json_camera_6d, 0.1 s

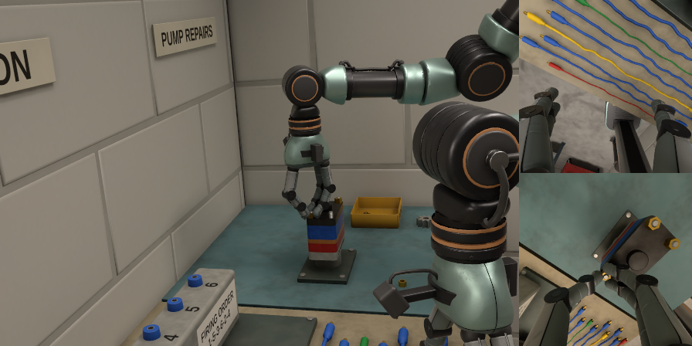R 96 69 1181, 8 96 26, 89 -19 41, 0, tips 0 -12 145, 12 5 146, -12 6 146. L 186 206 559, 8 96 26, -18 -24 95, 126, tips 0 75 145, 12 -74 147, -12 -74 147. Base. Camera 521, -8 -96 -26
{"right": {"position": [0.096, 0.069, 1.181], "rotation": [-0.443, -0.201, 0.874, 0.893, -0.189, 0.409], "gripper": 0.000, "thumb": [0.000, -0.012, 0.145], "index": [0.012, 0.005, 0.146], "middle": [-0.012, 0.006, 0.146]}, "left": {"position": [0.186, 0.206, 0.559], "rotation": [-0.980, 0.125, -0.153, -0.180, -0.241, 0.954], "gripper": 0.126, "thumb": [0.000, 0.075, 0.145], "index": [0.012, -0.074, 0.147], "middle": [-0.012, -0.074, 0.147]}, "base": [0.000, 0.000, 0.000]}

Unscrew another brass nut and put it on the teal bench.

{"right": {"position": [0.097, 0.069, 1.181], "rotation": [-0.681, -0.138, 0.719, 0.728, -0.239, 0.643], "gripper": 0.000, "thumb": [0.000, 0.004, 0.137], "index": [0.012, -0.008, 0.140], "middle": [-0.012, -0.005, 0.141]}, "left": {"position": [0.186, 0.206, 0.559], "rotation": [-0.980, 0.125, -0.153, -0.180, -0.241, 0.954], "gripper": 0.126, "thumb": [0.000, 0.075, 0.145], "index": [0.012, -0.074, 0.147], "middle": [-0.012, -0.074, 0.147]}, "base": [0.000, 0.000, 0.000]}
